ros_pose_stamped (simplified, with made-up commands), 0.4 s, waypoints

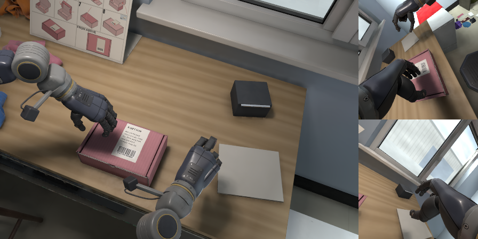R 466 -196 176, 66 -10 -75, 74 -12 67, 50, tips 15 14 124, 24 79 125, 6 79 125, -10 40 66, -21 39 59. L 429 99 154, -1 7 -100, -26 96 7, 46, tips 15 -16 124, 21 -78 126, 4 -78 125, -12 -78 121, -27 -80 109. Base. Camera 122 -223 807, 55 16 -82, 38 -92 8
right_pose: {position: {x: 0.4662, y: -0.1963, z: 0.1764}, orientation: {x: 0.710, y: 0.607, z: 0.234, w: 0.270}}
right_gripper: {position: 0.0495}
right_thumb: {thumb_x: 0.0150, thumb_y: 0.0145, thumb_z: 0.1245}
right_index: {index_x: 0.0240, index_y: 0.0789, index_z: 0.1254}
right_middle: {middle_x: 0.0060, middle_y: 0.0791, middle_z: 0.1252}
right_ring: {ring_x: -0.0098, ring_y: 0.0401, ring_z: 0.0659}
right_little: {little_x: -0.0214, little_y: 0.0390, little_z: 0.0594}
left_pose: {position: {x: 0.4288, y: 0.0985, z: 0.1535}, orientation: {x: 0.131, y: -0.991, z: -0.035, w: 0.000}}
left_gripper: {position: 0.0463}
left_thumb: {thumb_x: 0.0149, thumb_y: -0.0164, thumb_z: 0.1243}
left_index: {index_x: 0.0208, index_y: -0.0778, index_z: 0.1255}
left_middle: {middle_x: 0.0040, middle_y: -0.0776, middle_z: 0.1251}
left_ring: {ring_x: -0.0124, ring_y: -0.0780, ring_z: 0.1214}
left_little: {little_x: -0.0274, little_y: -0.0796, little_z: 0.1090}
base: {forward: 0.0000, left: 0.0000, turn_left: 0.000}

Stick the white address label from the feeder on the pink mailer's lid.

right_pose: {position: {x: 0.4660, y: -0.1950, z: 0.1759}, orientation: {x: 0.711, y: 0.607, z: 0.233, w: 0.270}}
right_gripper: {position: 0.0498}
right_thumb: {thumb_x: 0.0151, thumb_y: 0.0141, thumb_z: 0.1245}
right_middle: {middle_x: 0.0060, middle_y: 0.0792, middle_z: 0.1251}
right_ring: {ring_x: -0.0099, ring_y: 0.0400, ring_z: 0.0654}
right_little: {little_x: -0.0207, little_y: 0.0391, little_z: 0.0590}
left_pose: {position: {x: 0.4252, y: 0.1852, z: 0.1759}, orientation: {x: 0.240, y: -0.970, z: 0.040, w: -0.010}}
left_thumb: {thumb_x: 0.0154, thumb_y: -0.0160, thumb_z: 0.1241}
left_index: {index_x: 0.0209, index_y: -0.0777, index_z: 0.1250}
left_middle: {middle_x: 0.0035, middle_y: -0.0769, middle_z: 0.1251}
left_little: {little_x: -0.0275, little_y: -0.0797, little_z: 0.1090}
base: {forward: 0.0000, left: 0.0001, turn_left: 0.000}
